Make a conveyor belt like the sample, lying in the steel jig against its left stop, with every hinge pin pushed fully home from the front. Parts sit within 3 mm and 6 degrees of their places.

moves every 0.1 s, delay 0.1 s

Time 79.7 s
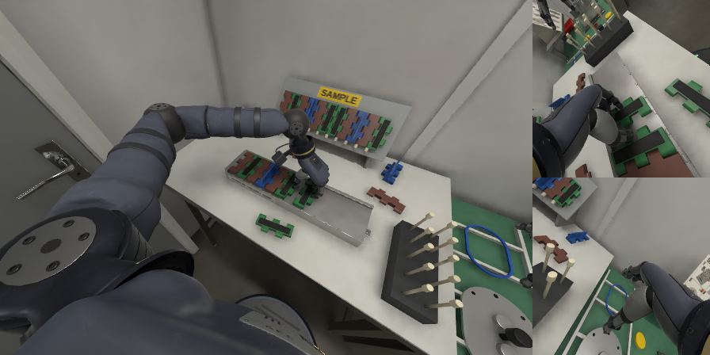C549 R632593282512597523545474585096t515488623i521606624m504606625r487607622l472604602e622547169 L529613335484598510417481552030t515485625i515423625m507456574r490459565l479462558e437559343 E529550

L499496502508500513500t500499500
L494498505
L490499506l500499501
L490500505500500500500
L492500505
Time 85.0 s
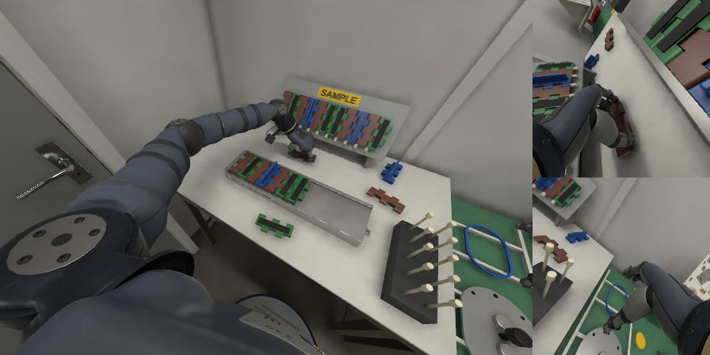C549 R631593282512597523545474585096t515488623i521606624m504606625r487607622l472604602e622547169 L532625385509598519410500543040t515492625i515416625m507456571r490460563l479461557e445569343 E529550

L500474499500499499500m500500497r500500497l500500498
L500464496499497500500m500500497r500500497l500500498
L502460484499488501500e482475502
L505464470499478501500m500500497r500499497l500499498e476474501
L506473461499473502500e477476499
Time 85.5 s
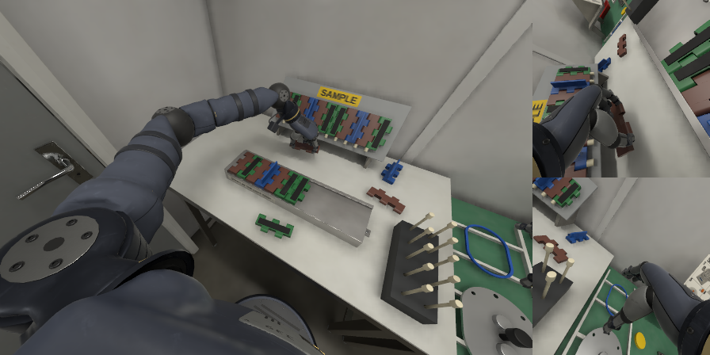C550 R631593282512597523545474585096t515488623i521606624m504606625r487607622l472604602e622547169 L533609381506598519405499531040t515492624i515417625m507456567r490460559l479460554e441562343 E529550

L507480459499472501500m500500497l500499498e485479499
L507486458498471501500m500499498r499499498e495484500
Re500500500 L507489457497469501500e503490501
L508492456497467501500
L508494454498466501500
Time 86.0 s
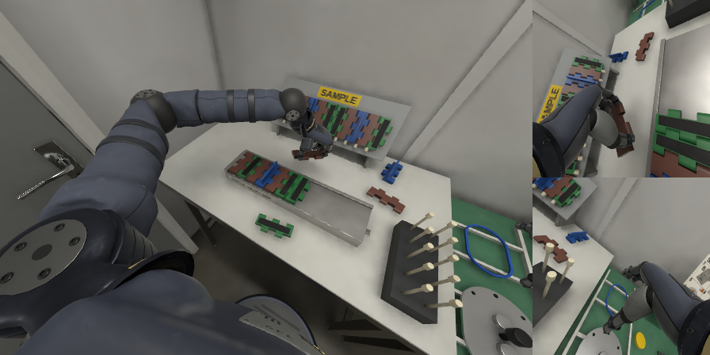C549 R631593282512597523545474585096t515488623i521606624m504606625r487607622l472604602e622547169 L536600358493598516402497478040t515492624i515417625m507455563r490458556l478459551e435552343 E529550

L508498453498465501500
L508500453498465500500
L508506456498466500500
L506513460498470500500e547504498
L504518470498477501500
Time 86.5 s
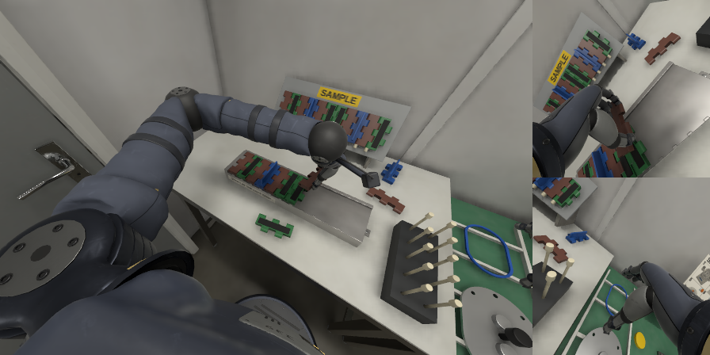C549 R631593282512597523545474585096t515488623i521606624m504606625r487607622l472604602e622547169 L540601334487599506434496425040t515492624i515417625m507455563r490458556l478459551e452551345 E529550

L502522483499487501500
L501520494
L500514499499499500500
L499507500
hold
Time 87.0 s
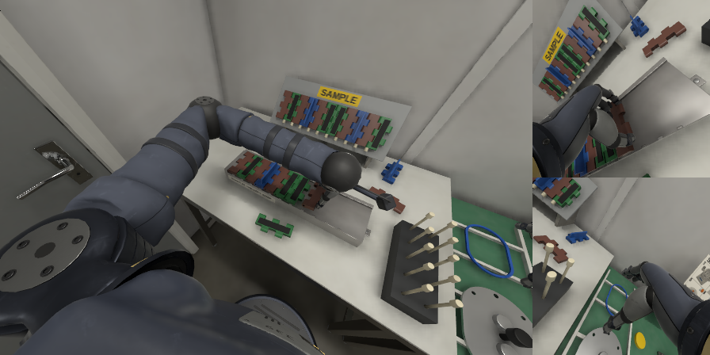C549 R631593282512597523545474585096t515488623i521606624m504606625r487607622l472604602e622547169 L541610327485599502447494415040t515492624i515417625m507455563r490458556l478459551e463556344 E529550

Lt502482499r500499500
hold
L500500500
hold
hold
L500505500
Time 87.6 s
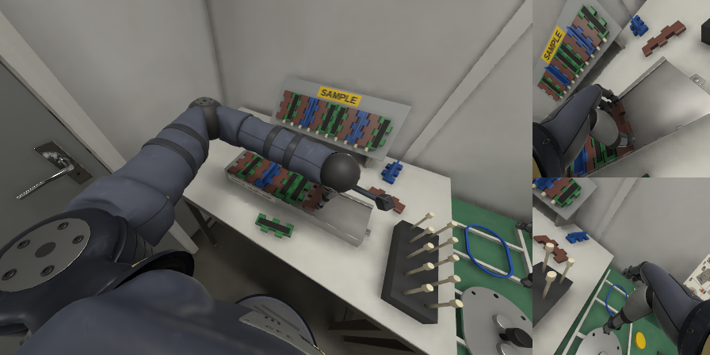C549 R631593282512597523545474585096t515488623i521606624m504606625r487607622l472604602e622547169 L541610327485599502447494415040t516492624i515417625m507455563r490457556l478459551e463556344 E529550

L500510500501499501500
L500510501
L500507501
L501504502
L502502504
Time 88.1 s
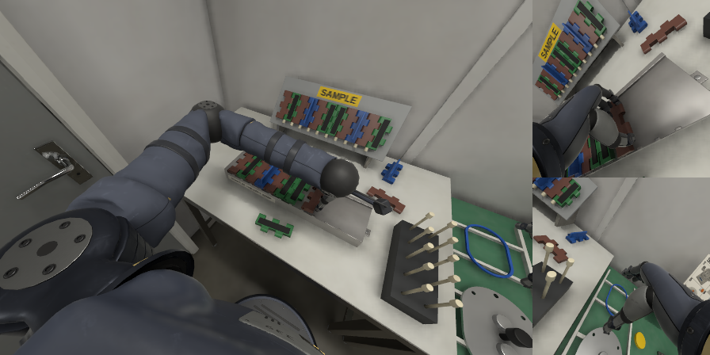C549 R631593282512597523545474585096t515488623i521606624m504606625r487607622l472604602e622547169 L541614327484599503448494415040t516492624i515417625m507455563r490457556l478459551e464558344 E529550

L501502503503500498500
L499503501505500497500
L497502501t500481499i501516499
L495501502501500499500
L494501504
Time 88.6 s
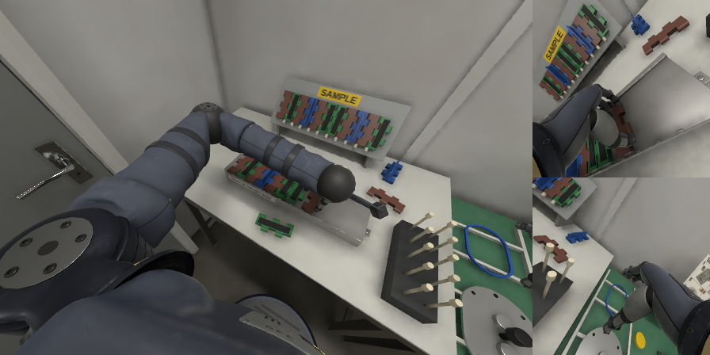C549 R631593282512597523545474585096t515488623i521606624m504606625r487607622l472604602e622547169 L541615329487599507448500415041t516493624i515418625m507455563r490457556l478459551e463559344 E529550

L493501505
L493501504
L494501504
L496500503
L497500502t500486499i501512499
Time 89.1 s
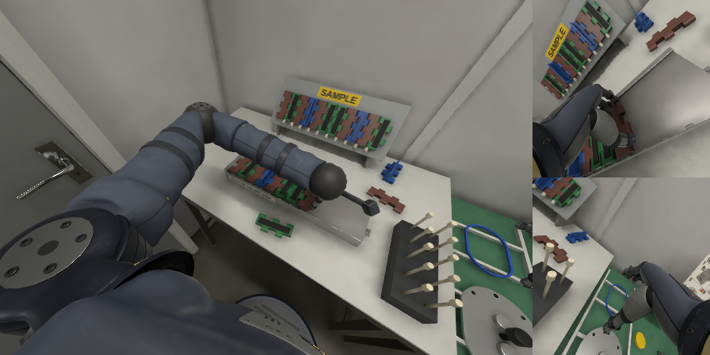C549 R631593282512597523545474585096t515488623i521606624m504606625r487607622l472604602e622547169 L538615330488599508448500415041t516493625i515418626m507455563r490457556l478459551e459559344 E529550

L499500501t500495500i500504500
Lt500501500i500499500e501497500
Lt500502500i500498500
Lt500503500i500497500
Lt500504500i500496500
